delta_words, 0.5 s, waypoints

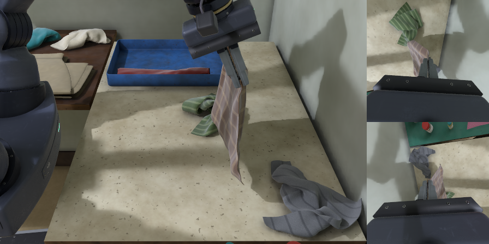R 95 316 559, 39 92 0, -92 39 1, 3. L 96 315 802, 38 92 0, 92 -38 0, 3. Base. Camera 611, 0 59 81, 100 0 0

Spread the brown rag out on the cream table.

R left 32 down 30 near 3 tipaway 0 open 1 L left 31 down 31 near 3 tipaway 0 open 1 B500500500
